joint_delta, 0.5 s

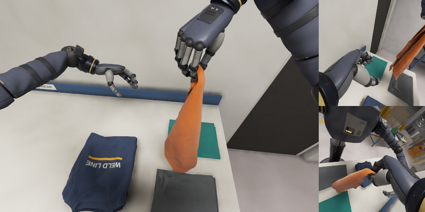R joints 90 23 -55 87 127 -106 -54, 424 -51 1391, -3 4 -100, -70 71 5, 0, tips 17 44 122, 21 58 125, 4 54 123, -13 53 122, -28 55 109. L joints 76 53 -80 78 139 -64 -21, 547 177 1209, -46 -55 -70, -72 69 -7, 59, tips 15 -10 125, 21 -84 126, 4 -84 126, -13 -84 122, -27 -87 109. Torso joints 893. Base. Head 6 49. Camera 128 8 1602, 66 7 -75, 10 -100 0

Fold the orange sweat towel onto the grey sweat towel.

R549490422480587443349500t501516493i499487495m500499500r500500500l500500500 L501455476484536498537501t500500500i500500500m500501500r500500500l500500500 T499 E500500
